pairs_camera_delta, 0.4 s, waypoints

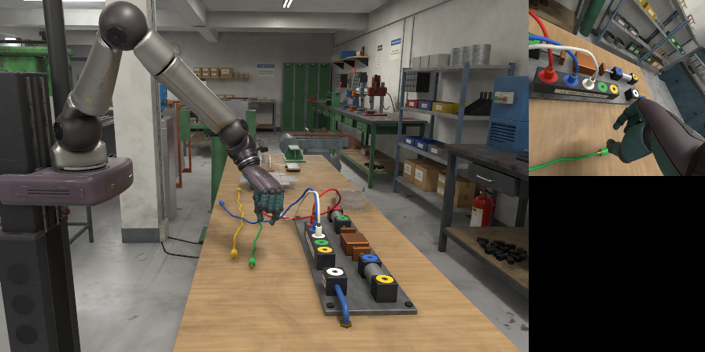R 6 108 1035, -9 98 18, 82 17 -54, 9, tips 15 29 124, 15 64 125, 6 44 74, -10 40 66, -22 39 59. Base. Camera 450, 1 -97 -22

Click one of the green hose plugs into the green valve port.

position x=-28 y=+16 z=-4 rotation rx=-20.2 ry=-19.8 rz=+4.6 grip=-1 thumb thumb_x=+0 thumb_y=+0 thumb_z=+0 index index_x=+0 index_y=+0 index_z=+0 middle middle_x=+0 middle_y=-1 middle_z=+0 ring ring_x=+0 ring_y=+0 ring_z=+0 little little_x=+0 little_y=+0 little_z=+0 | base forward=+0 left=+0 turn_left=+0.0
